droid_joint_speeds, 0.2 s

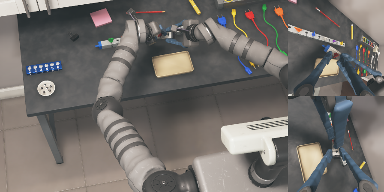R joints 67 13 -76 61 -136 53 -52, 764 21 125, 54 40 -74, 84 -16 53, 24. L joints 67 20 -68 56 -119 61 19, 770 68 136, 41 -46 -78, 2 -86 52, 28. Camera -281 392 1720, 44 -12 -89, -22 -98 2

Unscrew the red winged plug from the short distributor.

[0.00, 0.00, 0.00, 0.00, 0.00, 0.00, 0.00, 1.00, 0.11, 0.02, -0.25, -0.02, 0.21, -0.13, -1.89, 0.87]
